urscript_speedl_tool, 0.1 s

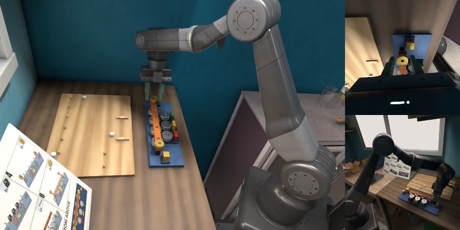R 24 582 780, 5 97 -22, 97 0 22, 41. Base. Camera 1509, 11 64 76, 99 -17 0

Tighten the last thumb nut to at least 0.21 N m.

speedl(in_tool([-0.007, 0.003, 0.007, -0.13, 0.42, -0.85]), a=5)
rq_move(160)
set_base([0.000, 0.000, 0.00])
